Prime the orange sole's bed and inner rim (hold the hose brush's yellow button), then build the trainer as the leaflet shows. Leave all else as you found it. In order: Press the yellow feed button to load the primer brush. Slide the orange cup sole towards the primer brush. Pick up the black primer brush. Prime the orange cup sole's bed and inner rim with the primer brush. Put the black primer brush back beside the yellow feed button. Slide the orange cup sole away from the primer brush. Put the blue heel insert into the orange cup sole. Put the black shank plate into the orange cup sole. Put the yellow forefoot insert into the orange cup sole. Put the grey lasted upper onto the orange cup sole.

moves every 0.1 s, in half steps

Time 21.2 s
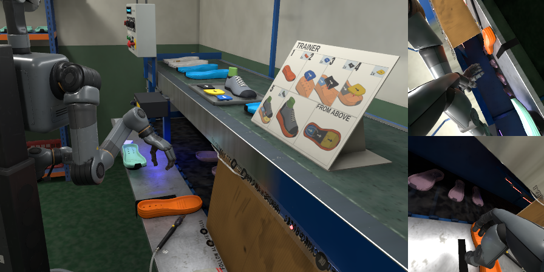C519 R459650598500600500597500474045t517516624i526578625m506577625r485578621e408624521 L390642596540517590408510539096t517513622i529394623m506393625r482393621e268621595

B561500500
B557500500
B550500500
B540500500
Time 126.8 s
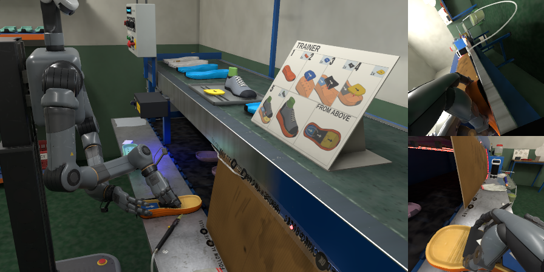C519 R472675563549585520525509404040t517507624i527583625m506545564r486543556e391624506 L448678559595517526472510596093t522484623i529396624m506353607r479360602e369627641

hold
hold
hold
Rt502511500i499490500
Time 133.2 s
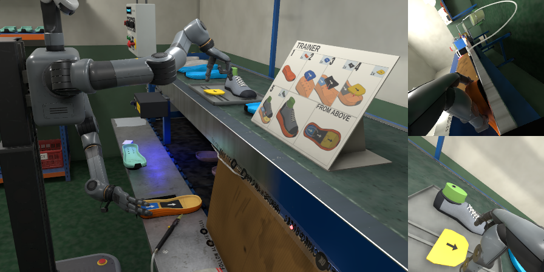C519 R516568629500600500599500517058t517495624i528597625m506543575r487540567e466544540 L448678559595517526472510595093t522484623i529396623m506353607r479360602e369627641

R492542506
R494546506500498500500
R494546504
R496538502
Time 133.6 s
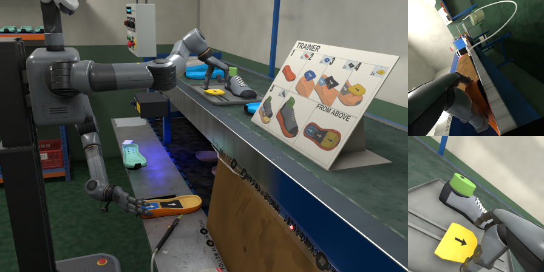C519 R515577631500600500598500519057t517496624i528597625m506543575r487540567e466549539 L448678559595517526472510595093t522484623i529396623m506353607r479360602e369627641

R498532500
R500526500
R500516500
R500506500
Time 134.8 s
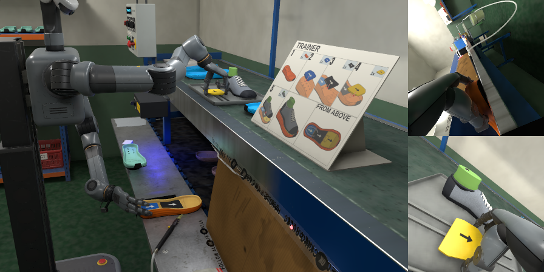C519 R514582631500600500598500519050t517498623i527587625m506543575r487540567e466552539 L448678559595517526472510595093t522484623i529396623m506353607r479360602e369627641

Rt500507500i499494500
Rt500507501m500500499
Rt501514501i499488499m500500497r500500498
Rt501522501i498481499r500500497
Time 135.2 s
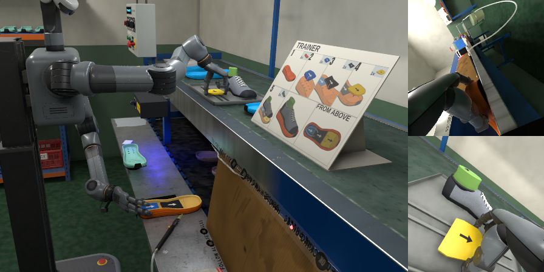C519 R514582631500600500598500519048t516499623i527584625m506544574r487540566e466552539 L448678559595517526472510595093t522484623i529396623m506353607r479360602e369627641

R502494500t501523500i498481498m500500497r500500497
R502476500t502525500i499480498m500500497r500500497
R485464489500496498500m500500497r500500497e501480482
R456464470500490498500m500500497r500500497e502484454
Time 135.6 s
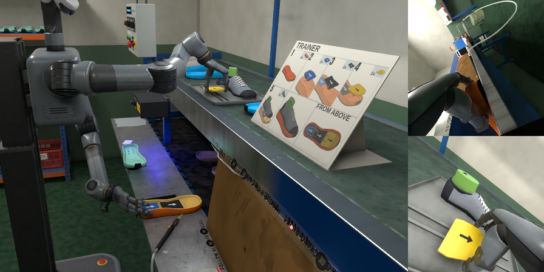C519 R513578630500600500598500520045t515502623i527584625m506544570r487540562e466550538 L448678559595517526472510595093t522484623i529396623m506353607r479360602e369627641

R433472449500486496500m500500497r500500497e500496430
R421484440498484496500e496502422
R415492438498482496500i498479497m500500497r500501497e492502418
R411494441496482496500e488500421
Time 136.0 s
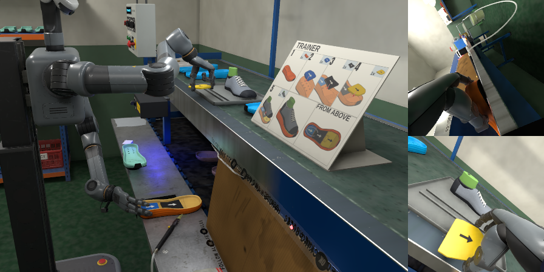C519 R497575618504600500595497531045t515502623i527584625m506544566r487541559e465550521 L448678559595517526472510595093t522484623i529396623m506353607r479360602e369626641

R411496439496480496500e482498425
R412508434496478496500t505523499m500501498r500501499e476500419
R429526436496474496500e470508415
R451550440496468494500e461516412
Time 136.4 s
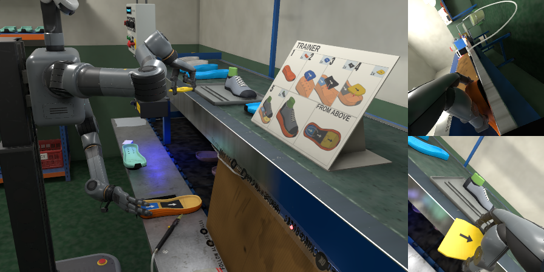C519 R480576605508600499588494546046t516502623i527584625m506545564r487542557e460550504 L448678559595517526472510596093t522484623i529396623m506353607r479360602e369627641

R473572449494464492500
R494586458494464492500
R504594464496462492500t502522499i498482497r500501500
R508596466496462492500
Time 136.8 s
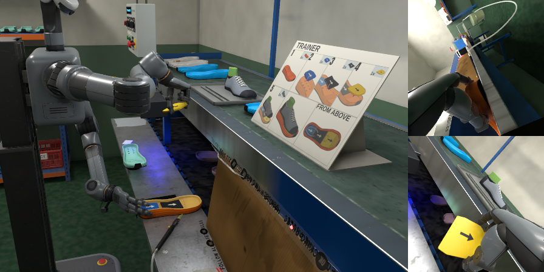C519 R477594595514599498572491569041t517504623i526579624m506545563r486542557e450555488 L448678559595517526472510596093t522484623i529396623m506353607r479360602e369626641

R510596465496464492500
R510596465496464492500
R512596467496464492500
R512594467498464492500
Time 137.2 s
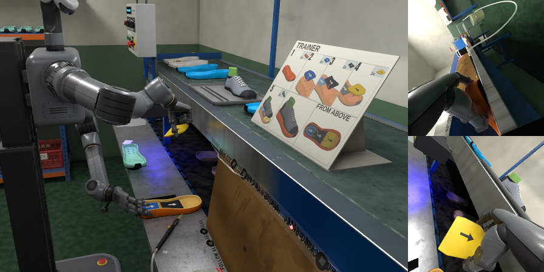C519 R480614588521598499550490586041t516504623i526578624m506545563r486543557e442559479 L448678559595517526472510596093t522484623i529396623m506353607r479360602e369626641

R514592469498464492500
R516590469496464492500
R519590471495464490500
R519590473498464492500
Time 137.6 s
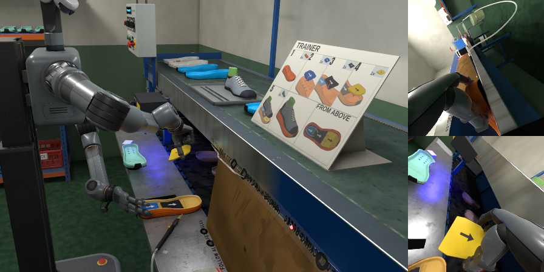C519 R483634582527596503524490597041t516504623i526578624m506545563r486543557e438562476 L448678559595517526472510595093t522484623i529396623m506353607r479360602e369626641

R521588475498464492500
R523586475498464492500
R521586477496464492500
R521584479495464490500
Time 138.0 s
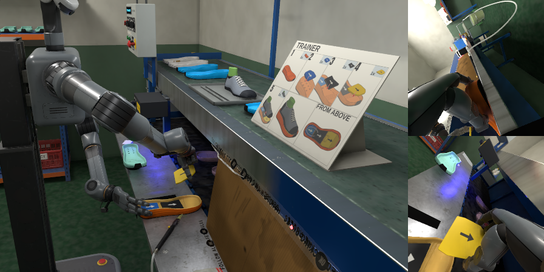C519 R488653576530595509497492600041t516504623i526578624m506545563r486543557e442563480 L448678559595517526472510595093t522484623i529396623m506353607r479360602e369626641

R519572481498468492500
R517554483498476494500
R511534487498486496500
R502516494
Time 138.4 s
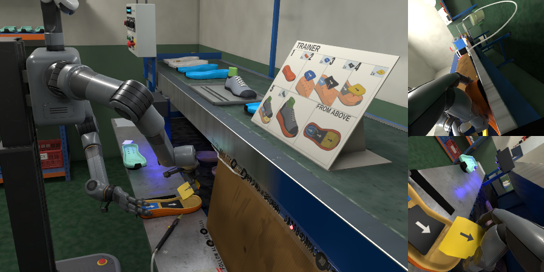C519 R492666573533593513478494597041t516504623i526578624m506545563r486543557e452558490 L448678559595517526472510595093t522484623i529396623m506353607r479360602e369626641

hold
hold
R498500500498500500500
hold
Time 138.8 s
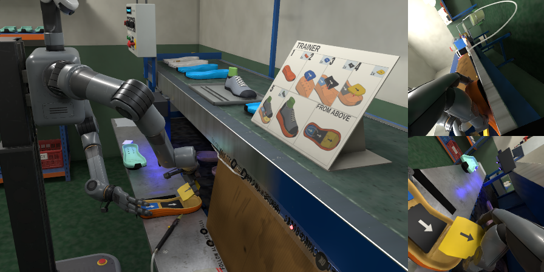C519 R492666573533594513478495597041t516504623i526578624m506545563r486543557e452558490 L448678559595517526472510595093t522484623i529396623m506353607r479360602e369626641

hold
hold
R506514500498502496500i498484498
R512528499494506492500
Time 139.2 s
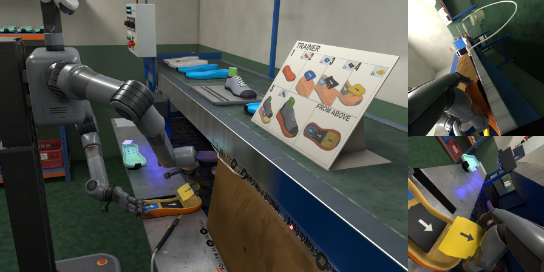C519 R492667573534593512478496598041t516504623i526579624m506545563r486543557e451560489 L448678559595517526472510595093t522484623i529396623m506353607r479360602e369626641

R514534495492508492500
R514530493494508492500
R506526496498504494500
R500522496
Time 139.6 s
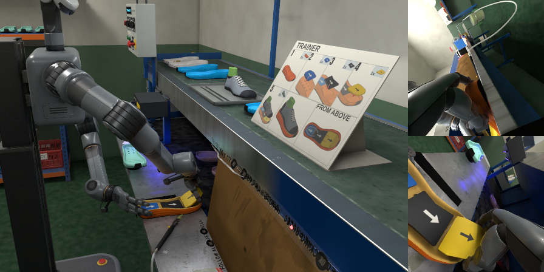C519 R494674572539592506483501599041t516504623i526579624m506545563r486543557e446572486 L448678559595517526472510595093t522484623i529396623m506353607r479360602e369626641

R494514496
R488506497
R486502497
R486500495498500502500
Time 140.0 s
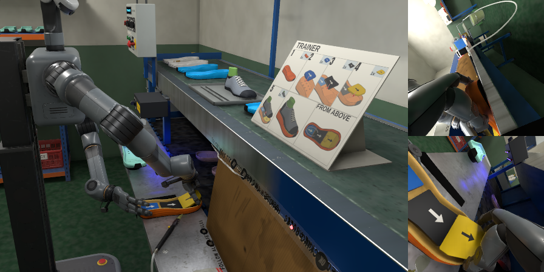C519 R492676571539592506483501599041t516504623i526579624m506545563r486543557e444575485 L448678559595517526472510595093t522484623i529396623m506353607r479360602e369626641

R486500495
R488500497500500502500
hold
hold
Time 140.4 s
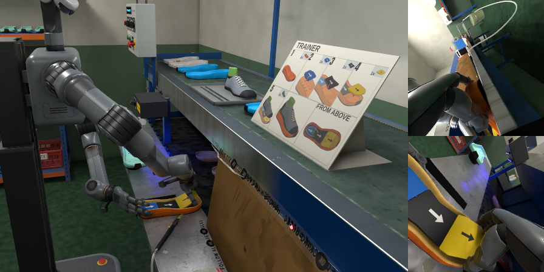C519 R490676570538592505483501598041t516504623i526579624m506545563r486543557e443574484 L448678559595517526472510595093t522484623i529396623m506353607r479360602e369626641

R500502500
hold
hold
hold
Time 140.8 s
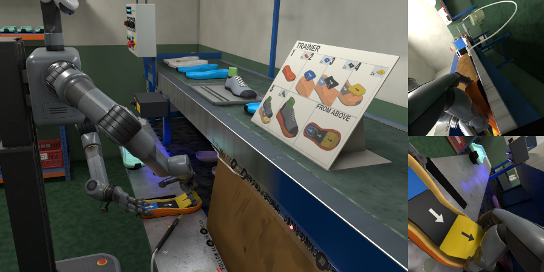C519 R490676570538592505483501598041t516504623i526579624m506545563r486543557e443574484 L448678559595517526472510595093t522484623i529396623m506353607r479360602e369626641

Rt502511500i499492500
R500498500t500499500i500499500
Ri500501500
Rt500499500i500501500
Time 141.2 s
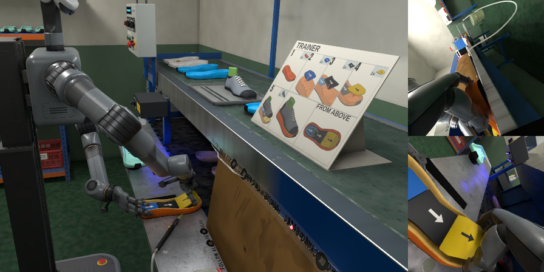C519 R490676570538592506483501598044t515501623i527580624m506545563r486543557e443574484 L448678559595517526472510595093t522484623i529396623m506353607r479360602e369626641

Rt500499500i500501500
Rt500498500i500502500
Rt501492500i501513500m500499504r500499504
Rt501488499i502520500m500499507r500498506
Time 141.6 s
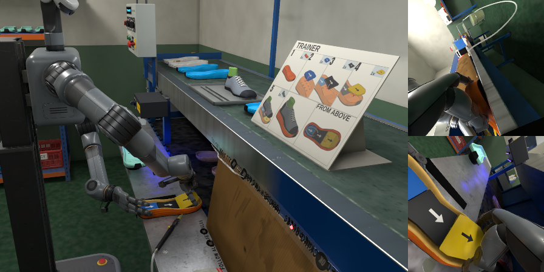C519 R490676570538592506483501598051t515498623i527586624m506544564r486543558e443574484 L448678559595517526472510596093t522484623i529396623m506353607r479360602e369626641

Rt501490499m500499507r500498507
Rt501496499i501513499m500500506r500499505
Rt501501500i501513497m500500504r500499504
Rt500502501i501514496m500501503
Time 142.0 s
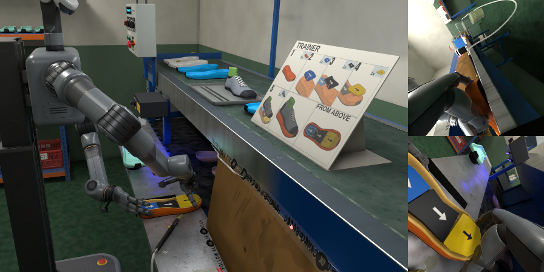C519 R490675569538592505483502599063t517489622i528595626m506543573r487540565e443574484 L448678559595517527471510595093t522484623i529396624m506353607r479360602e368626641

hold
Ri501511497m500500501
Ri501509498
Ri501507498
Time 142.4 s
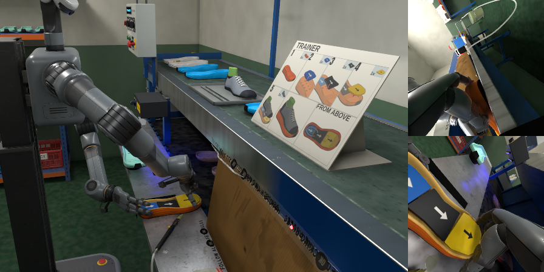C519 R490676569538592505483502598063t516490623i528597625m506544575r487540566e443574484 L448678559594517528470510595093t522484623i529396624m506353607r479360602e368627640

Ri500506498
Ri500505499
Ri500504499
Ri500503500
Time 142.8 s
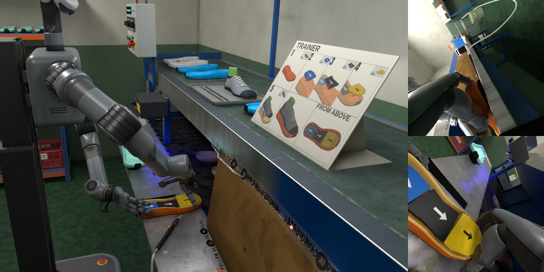C519 R490676570538592505483502598063t516490623i528596625m506544575r487540566e444574484 L448678559594517528470510595093t522484623i529396624m506353607r479360602e368627640

Ri500502500
Ri500502500
R500500502i500502500
Ri500502500
